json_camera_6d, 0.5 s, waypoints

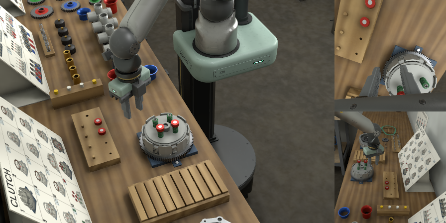R -94 -5 1320, 4 73 68, 67 -53 52, 35. Base. Camera 1024, -5 -73 -68
{"arm": {"position": [-0.094, -0.005, 1.320], "rotation": [-0.737, -0.438, 0.515, 0.675, -0.527, 0.517], "gripper": 0.035}, "base": [0.000, 0.000, 0.000]}

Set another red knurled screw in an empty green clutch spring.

{"arm": {"position": [-0.192, 0.015, 1.368], "rotation": [-0.929, 0.284, -0.238, -0.368, -0.623, 0.691], "gripper": 0.035}, "base": [0.000, 0.000, 0.000]}
